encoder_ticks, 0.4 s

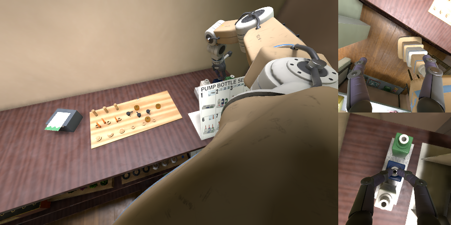R joints 90 68 -124 50 -66 -7 -83, 270 -765 954, -16 -44 -88, -94 34 0, 6, tips 0 -11 146, 0 12 146. L joints 154 29 -133 97 -83 52 -130, 355 311 1280, 0 0 -100, 0 -100 0, 126, tips 0 75 146, 0 -74 147. Torso joints 609. Base. Head -48 53. Camera 65 -57 1469, 40 -44 -80, -74 -67 0
3070,2817,640,2618,1300,1972,1106,6,0,-11,146,0,12,146,3804,2379,539,3151,1099,2634,564,126,0,75,146,0,-74,147,609,0,0,2048,1501,2655

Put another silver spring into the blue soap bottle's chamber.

3070,2817,640,2618,1300,1972,1106,14,0,-15,146,0,16,147,3803,2379,539,3150,1099,2634,564,126,0,75,146,0,-74,147,609,0,0,2048,1501,2654
